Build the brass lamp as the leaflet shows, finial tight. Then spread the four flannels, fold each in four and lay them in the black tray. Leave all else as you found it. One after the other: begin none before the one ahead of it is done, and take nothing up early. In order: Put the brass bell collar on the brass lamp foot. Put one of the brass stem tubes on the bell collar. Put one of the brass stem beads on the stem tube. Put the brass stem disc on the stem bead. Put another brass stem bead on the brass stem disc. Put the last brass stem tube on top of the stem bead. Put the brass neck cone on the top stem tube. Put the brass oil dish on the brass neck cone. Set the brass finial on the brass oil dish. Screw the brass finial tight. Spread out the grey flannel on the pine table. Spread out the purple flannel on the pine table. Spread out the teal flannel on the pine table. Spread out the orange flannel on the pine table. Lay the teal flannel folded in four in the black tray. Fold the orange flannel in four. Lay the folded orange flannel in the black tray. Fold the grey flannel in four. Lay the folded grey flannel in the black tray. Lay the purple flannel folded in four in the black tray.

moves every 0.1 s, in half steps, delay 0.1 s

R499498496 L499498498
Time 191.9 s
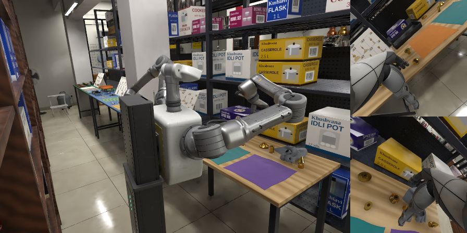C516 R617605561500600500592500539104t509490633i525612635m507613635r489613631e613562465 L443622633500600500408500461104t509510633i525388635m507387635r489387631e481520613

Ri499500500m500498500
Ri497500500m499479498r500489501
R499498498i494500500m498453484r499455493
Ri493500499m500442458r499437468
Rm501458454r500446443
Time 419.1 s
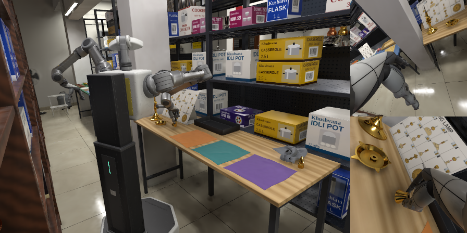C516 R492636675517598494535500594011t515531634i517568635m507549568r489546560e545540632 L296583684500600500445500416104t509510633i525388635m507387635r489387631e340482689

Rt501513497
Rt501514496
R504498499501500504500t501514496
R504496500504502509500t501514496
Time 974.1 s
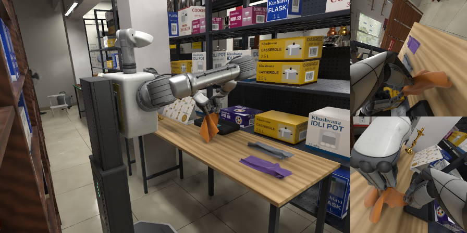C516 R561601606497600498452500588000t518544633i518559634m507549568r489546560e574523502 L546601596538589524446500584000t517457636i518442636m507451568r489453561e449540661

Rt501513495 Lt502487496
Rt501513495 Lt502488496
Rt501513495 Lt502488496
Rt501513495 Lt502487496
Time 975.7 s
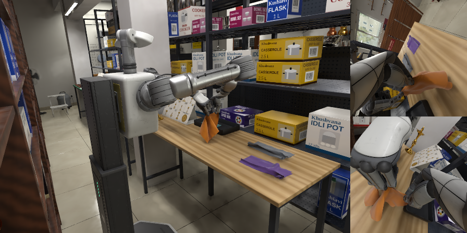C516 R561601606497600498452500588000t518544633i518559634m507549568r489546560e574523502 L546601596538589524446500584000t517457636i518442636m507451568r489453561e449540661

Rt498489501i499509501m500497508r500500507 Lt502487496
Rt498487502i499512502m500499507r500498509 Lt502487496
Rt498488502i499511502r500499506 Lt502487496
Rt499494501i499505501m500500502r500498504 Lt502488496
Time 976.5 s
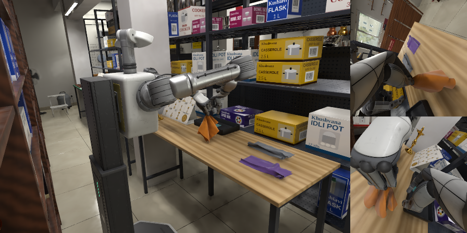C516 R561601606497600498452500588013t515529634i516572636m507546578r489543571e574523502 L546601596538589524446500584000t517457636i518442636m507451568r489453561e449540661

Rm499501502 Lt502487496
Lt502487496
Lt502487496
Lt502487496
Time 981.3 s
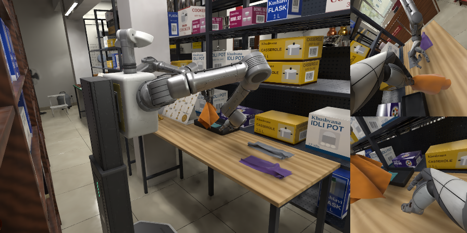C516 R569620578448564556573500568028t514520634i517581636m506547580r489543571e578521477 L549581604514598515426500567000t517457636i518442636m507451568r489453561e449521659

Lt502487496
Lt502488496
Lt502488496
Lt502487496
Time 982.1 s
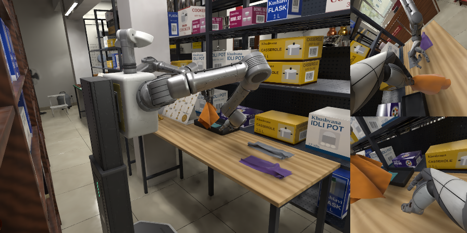C516 R569620578448564556573500568028t514520634i517581636m506547580r489543571e578521477 L549581604514598515426500567000t517457636i518442636m507451568r489453561e449521659

Lt502488496
Lt502487496
Lt502487496
Lt502487496
Lt502487496
R497500499 Lt502487496
R493502505500502500500 Lt502487496
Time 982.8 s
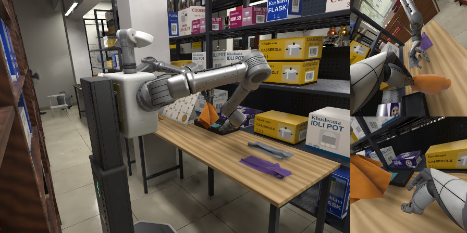C516 R569620578448564556573500568028t514520634i517581636m506547580r489543571e578522477 L549581604514598515426500567000t517457636i518442636m507451568r489453561e449521659

R487502510503502501500 Lt502488496
R482504516503504501500 Lt502488496
R479508519503504501500 Lt502488496
R478508520503504503500 Lt502487496
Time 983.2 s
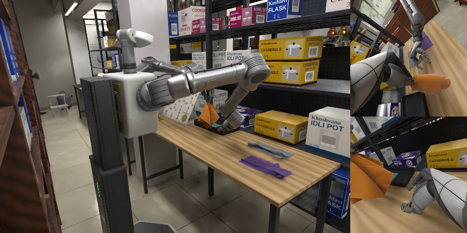C516 R567621580449563558575500566028t514520634i517581636m506547580r489543571e578523481 L549581604514598516426500567000t517457636i518442636m507451568r489453561e449521659

R479508519503504503500 Lt502487496
R479508519503504503500 Lt502487496
R478508520503504503500 Lt502487496
R477508518503504501500 Lt502487496
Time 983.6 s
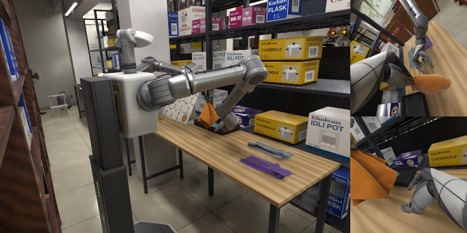C516 R562623585449560561577500564028t514520634i517581636m506547580r489543571e578526487 L549581604514598516426500567000t517457636i518442636m507451568r489453561e449521659

R479508519503504501500 Lt502487496
R479508519503504503500 Lt502488496
R479506519 Lt502488496
R479504519503502501500 Lt502487496
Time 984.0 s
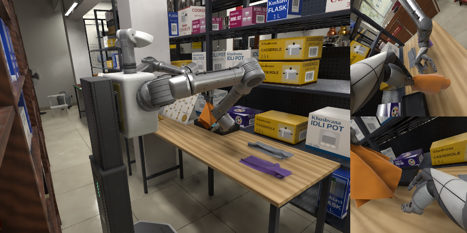C516 R558625590450558564578500562028t514520634i517581636m506547580r489543571e577529492 L549581604514598515426500567000t517457636i518442636m507451568r489453561e449521659

R478502521 Lt502487496
R481500523 Lt502487496
R482498524 Lt502487496
R484496524500502500500 Lt502488496
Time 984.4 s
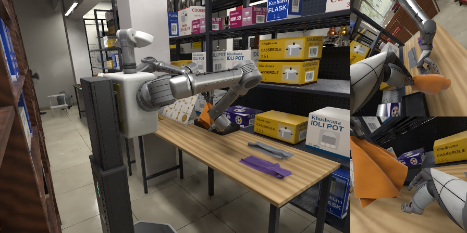C516 R554626595450557565579500561028t514520634i517581636m506547580r489543571e576530498 L549581604514598516426500567000t517457636i518442636m507451568r489453561e449521659

R483496522 Lt502488496
R487496516 Lt502487496
R491498510 Lt502487496
Lt502487496
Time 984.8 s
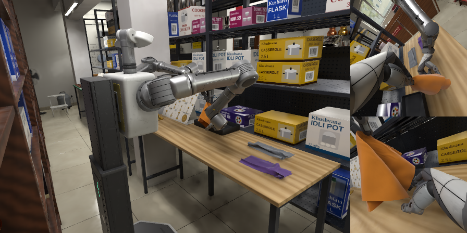C516 R551626600450557565579500561028t514520634i517581636m506547580r489543571e574530503 L549581604514598515426500567000t517457636i518442636m507451568r489453561e449521659

Lt502487496
Lt502487496
Lt502487496
Lt502488496
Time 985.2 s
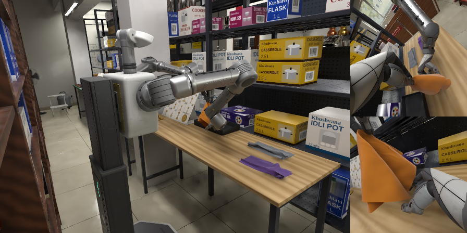C516 R551626600450557565579500561028t514520634i517581636m506547580r489543571e574530503 L549581604514598515426500567000t517457636i518442636m507451568r489453561e449521659

Lt502488496
Lt502488496
Lt502487496
Lt502487496
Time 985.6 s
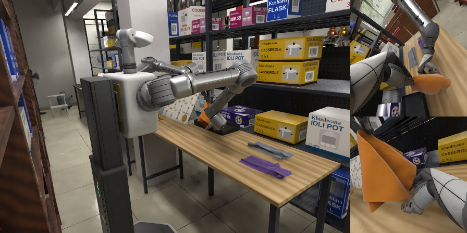C516 R551626600450557565579500561028t514520634i517581636m506547580r489543571e574530503 L549581604514598515426500567000t517457636i518442636m507451568r489453561e449521659

Lt502487496
Lt502487496
R498496494500502500500 Lt502487496
R501492491500506500500 Lt502487496
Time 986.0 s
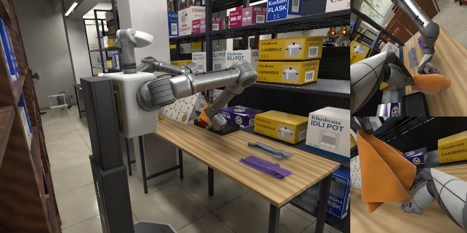C516 R551626600450557565579500561028t514520634i517581636m506547580r489543571e574529503 L549581604514598515426500567000t517457636i518442636m507451568r489453561e449521659

R501490487500510500500 Lt502488496
R500490485500512500500e495486509 Lt502488496
R500490485500514500500e486476529 Lt502487496
R499490486500514500500e474464549 Lt502487496
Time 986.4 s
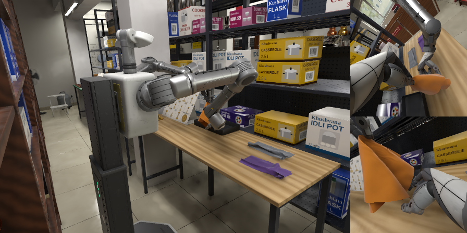C516 R552624597456557569584500554028t514520634i517581636m506547580r489543571e573525505 L549581604514598515426500567000t517457636i518442636m507451568r489453561e449521659

R500490489500510500500e468462556 Lt502487496
R499494492500506500500e472470548 Lt502487496
Re483484528 Lt502488496
R500498496 Lt502488496
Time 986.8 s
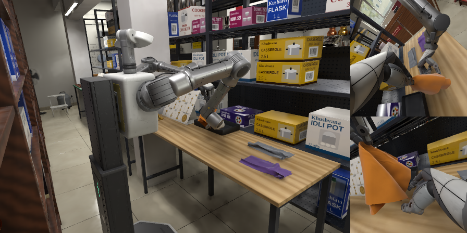C516 R552623596460557572587500549028t514520634i517581636m506547580r489543571e568518514 L549581604514598515426500567000t517457636i518442636m507451568r489453561e449521659

R500498496500502500500 Lt502487496
Lt502487496
Lt502487496
Lt502487496
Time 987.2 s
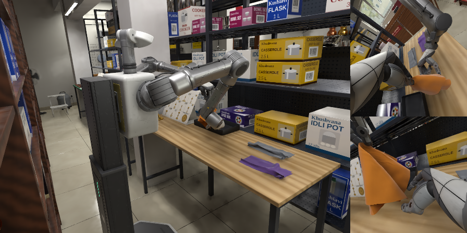C516 R552623595461557572588500548028t514520634i517581636m506547580r489543571e567518514 L549581604514598515426500567000t517457636i518442636m507451568r489453561e449521659

Lt502487496
Lt502487496
Lt502488496
Lt502488496
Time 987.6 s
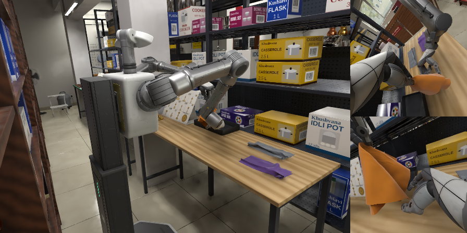C516 R552623595461557572588500548028t514520634i517581636m506547580r489543571e567518514 L549581604514598515426500567000t517457636i518442636m507451568r489453561e449521659

Lt502488496
Lt502487496
Lt502487496
Lt502487496
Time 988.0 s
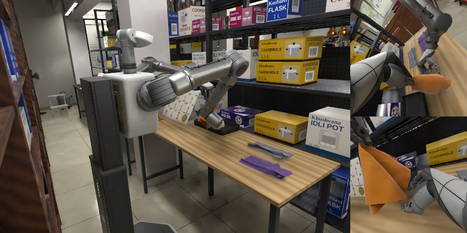C516 R552623595461557572588500548028t514520634i517581636m506547580r489543571e567518514 L549581604514598515426500567000t517457636i518442636m507451568r489453561e449521659

Lt502487496
Lt502487496
Lt502487496
Lt502488496
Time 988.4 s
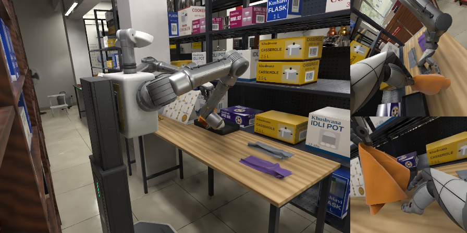C516 R552623595461557572588500548028t514520634i517581636m506547580r489543571e567518514 L549581604514598515426500567000t517457636i518442636m507451568r489453561e449521659

Lt502488496
Lt502487496
Lt502487496
Lt502487496
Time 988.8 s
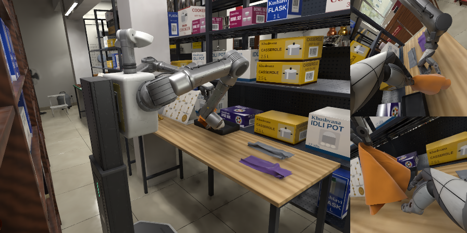C516 R552623595461557572588500548028t514520634i517581636m506547580r489543571e567518514 L549581604514598515426500567000t517457636i518442636m507451568r489453561e449521659

Rt501503500i500497500 Lt502487496
Rt501506500i500494500 Lt502488496
Ri500494500 Lt502488496
Rt501505500i500494500 Lt502487496
Rt501504500i500493500 Lt502487496
Rt501504500i500493499 Lt502487496
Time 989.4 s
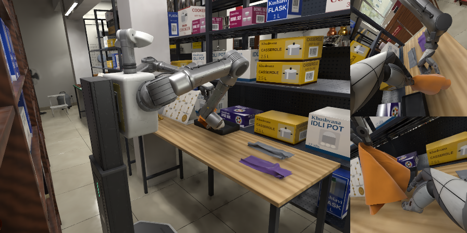C516 R552623595461557572588500548018t515527634i517575636m506547580r489543571e567518514 L549581604514598515426500567000t517457636i518442636m507451568r489453561e449521659

Rt501504500i500493499 Lt502487496
Rt501504500i500494500 Lt502487496
Rt501504500 Lt502487496
Rt501504500i500496500 Lt502488496
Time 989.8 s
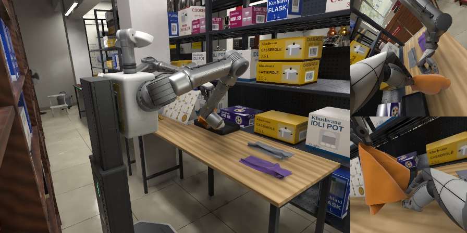C516 R552623595461557572588500548009t515531634i517567636m506547580r489543571e567518514 L549581604514598515426500567000t517457636i518442636m507451568r489453561e449521659

Rt501504500i501494500 Lt502488496
Rt501504500 Lt502488496
Rt501504500i501494500 Lt502487496
Rt501504500i500494500 Lt502487496
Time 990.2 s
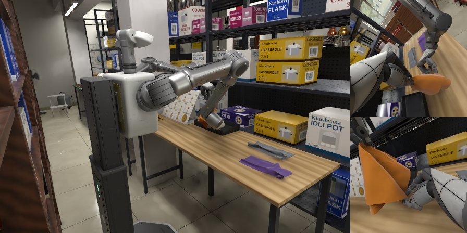C516 R552623595461557572588500548001t516536634i518561636m506547580r489543571e567518514 L549581604514598515426500567000t517457636i518442636m507451568r489453561e449521659

Rt501504500i500494499 Lt502487496
Rt501504500i501494499 Lt502487496
Rt501504500i501495499 Lt502487496
Rt501505500 Lt502487496
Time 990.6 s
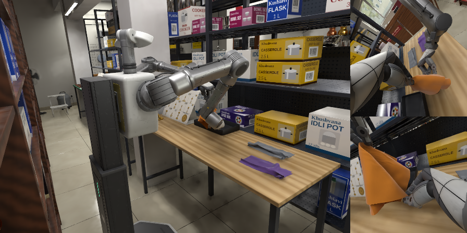C516 R552623595461557572588500548000t517540635i518556636m506547580r489543571e567518514 L549581604514598515426500567000t517457636i518442636m507451568r489453561e449521659

Rt501506500 Lt502488496
Rt501506498i501495498 Lt502488496
Rt502515495i502486495m501500498r500501498 Lt502487496
Rt503524491i504477490m501500496r500500497 Lt502487496
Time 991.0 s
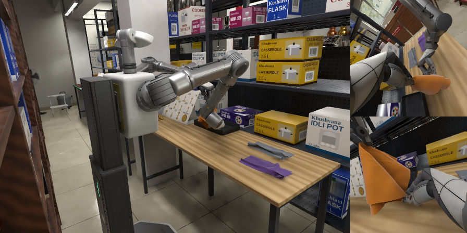C516 R552623595461557572588500548000t517540635i519554635m506547580r489543571e567518514 L549581604514598515426500567000t517457636i518442636m507451568r489453561e449521659

Rt503528489i504475488r500500497 Lt502487496
Rt503528489m500500497r500500497 Lt502487496
Rt503527489m500500497r500500497 Lt502488496
Rt503527489i504475488m500500497r500500497 Lt502488496
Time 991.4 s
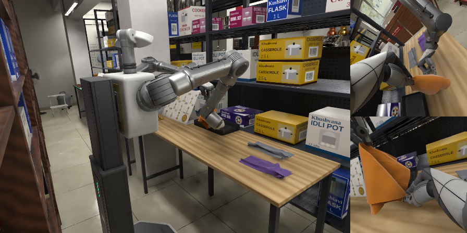C516 R552623595461557572588500548000t517541635i519554635m507547575r489544567e567518514 L549581604514598515426500567000t517457636i518442636m507451568r489453561e449521659

Rt503527489m500500497r500500497 Lt502487496
Rt503527489m500500497r500501497 Lt502487496
Rt503527489m500500497r500501497 Lt502487496
Rt503527489m500500497r500501497 Lt502487496
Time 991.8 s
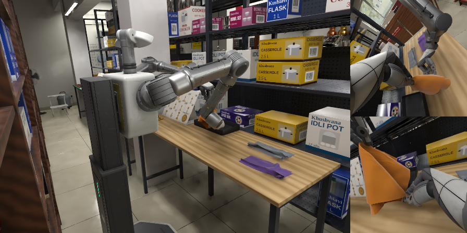C516 R552623595461557572588500548000t517541635i519554635m507547571r489544563e567518514 L549581604514598515426500567000t517457636i518442636m507451568r489453561e449521659

Rt503527489m500500497r500501498 Lt502487496
Rt503527489m500501498 Lt502488496
Rt503527489m500501498r500502499 Lt502488496
Rt503527489 Lt502488496
R502494495499498498500t503527489 Lt502487496
R506486489497494497500t503527489 L497496499499498503500t502487496
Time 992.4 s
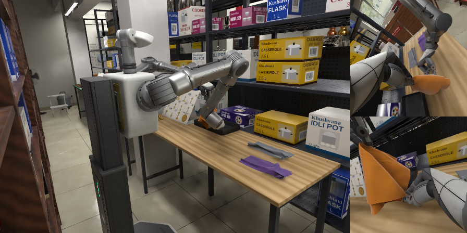C516 R552622595461557572588500548000t517541635i519554635m507548568r489547560e567518514 L549581604514598515426500567000t517457636i518442636m507451568r489453561e449521659

R513476480494488496500t503527489 L496494501499496503500t502487496
R519466473494484496500t503527489 L495492504498494501500t502487496
R523460471493484494500t503527489 L495492504496494501500t502487496
R523460471491482493500t503527489 L495494504497494503500t502487496
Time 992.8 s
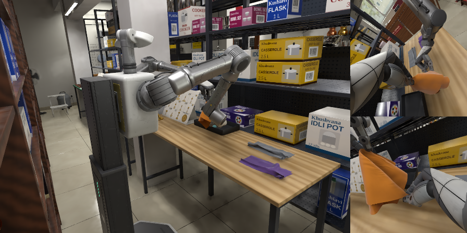C516 R555617591456561566583500556000t517541635i519554635m507548568r489547560e568509507 L548580605513598514424500565000t517457636i518442636m507451568r489453561e448520659

R520458475491482493500t503527489 L495494504497494503500t502488496
R517456478491480493500t503527489 L495494504497494503500t502488496
R516456481490480491500t503527489 L495492504497494503500t502488496
R515454483489478489500t503527489 L495492504496494501500t502487496
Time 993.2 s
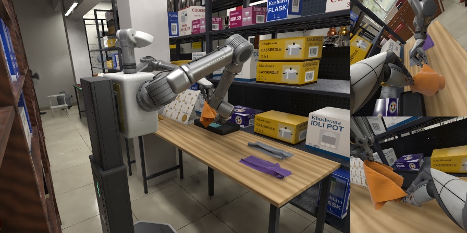C516 R560609585451569554574499567000t517541635i519554635m507548568r489547560e567498499 L548579606509599512421500561000t517457636i518442636m507451568r489453561e447519659

R510450487490476487500t503527489 L495494504498494501500t502487496
R510448492490476487500t503527489 L495494504498494501500t502487496
R508450493489478487500t503527489 L495492504497494503500t502487496
R508450493489478487500t503527489 L495492504497494503500t502487496
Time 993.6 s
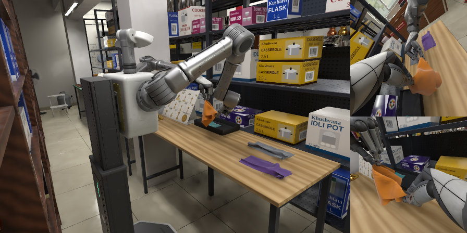C516 R562598583450577540561499579000t517541635i519554635m507548568r489547560e564489491 L547578608508599510418500557000t517457636i518442636m507451568r489453561e446519659

R506450493490476487500t503527489 L495494504498494501500t502487496
R505448496492476484500t503527489 L495494504498494501500t502488496
R502446499492478484500t503527489 L493492505497494503500t502488496
R499444503494476485500t503527489 L494492507497492503500t502488496
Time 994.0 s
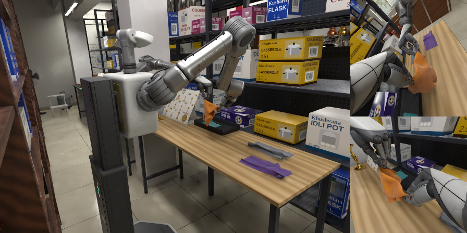C516 R564588581454585525547499588000t517541635i519554635m507548568r489547560e563485483 L546577609506599509416500554000t517457636i518442636m507451568r489453561e444518660

R497446503494476485500t503527489 L496494506496492501500t502487496
R499448503493478483500t503527489 L497494503496494501500t502487496
R498446505495478483500t503527489 L494492502498494501500t502487496
R496446506496476484500t503527489 L494492502498494501500t502487496
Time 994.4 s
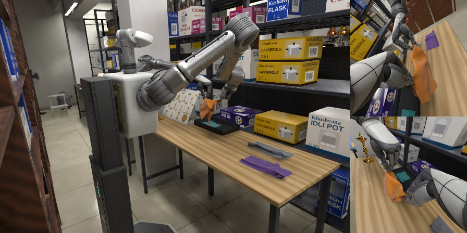C516 R565577582462592513530499595000t517541635i519554635m507548568r489547560e564486475 L545576610504600506413500549000t517457636i518442636m507451568r489453561e443518660

R495454504495480487500t503527489 L494494502498496501500t502487496e501492497
R498462501496484491500t503527489 L497494503498496501500t502487496
R496476500498490494500t503527489 Lt502488496
Rt503527489 Lt502488496
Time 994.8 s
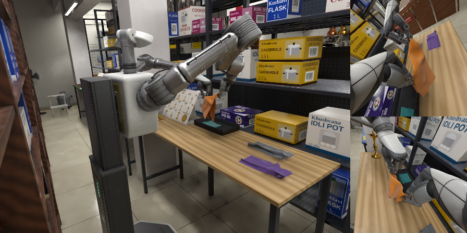C516 R565568582469595505517500599000t517541635i519554635m507548568r489547560e565488473 L544575611503600505411500546000t517457636i518442636m507451568r489453561e442516660

Rt503527489 Lt502487496
Rt503527489 Lt502487496
Rt503527489 Lt502487496
Rt503527489 Lt502487496
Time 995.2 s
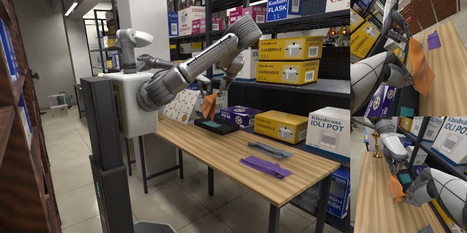C516 R565567582469595505516500599000t517541635i519554635m507548568r489547560e565488473 L544575611503600505411500546000t517457636i518442636m507451568r489453561e442516660

Rt503527489 Lt502488496
R497500499t503527489 Lt502488496
Rt503527489 Lt502487496
Rt503527489 Lt502487496
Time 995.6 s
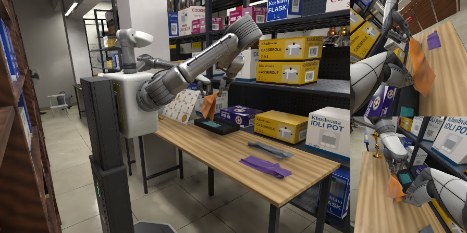C516 R564567583469595505516500599000t517541635i519554635m507548568r489547560e565488473 L544575611503600505411500546000t517457636i518442636m507451568r489453561e442516660

Rt503527489 Lt502487496
Rt503527489 Lt502487496
Rt503527489 Lt502487496
Rt503527489 Lt502488496
Rt503527489 Lt502488496
Rt503527489e520534490 Lt502487496
Rt503527489e535562480 Lt502487496
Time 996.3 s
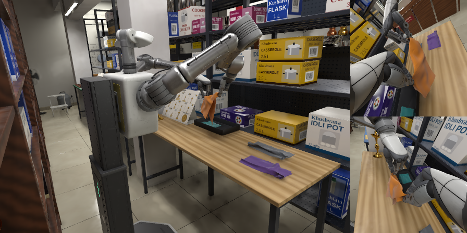C516 R564567583470595505516500599000t517541635i519554635m507548568r489547560e567490472 L544575611503600505411500546000t517457636i518442636m507451568r489453561e442516660

R499500496t503527489e538576476 Lt502487496
Rt503527489e536580482 Lt502487496
Rt503527489e533584485 Lt502487496
Rt503527489e530586490 Lt502488496
